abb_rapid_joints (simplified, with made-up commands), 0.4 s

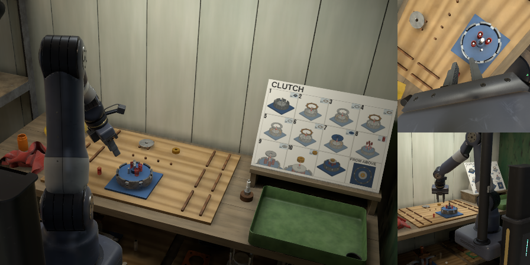R joints -21 20 106 -29 45 79, 456 72 126, 31 -25 -92, -62 -78 0, 28. Torso joints 448. Base. Camera -720 -532 938, 84 23 -49, 29 -95 6
MoveAbsJ [-21.2,20.4,106.1,-29.1,45.1,78.9], v10, fine, tool0;
g_MoveTo 27.7;
Set_torso [447.9];
Set_base [0.0,0.0,0.0];

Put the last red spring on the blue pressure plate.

MoveAbsJ [-29.9,26.9,106.3,-30.8,40.5,86.0], v200, fine, tool0;
Set_base [-0.1,0.0,0.0];
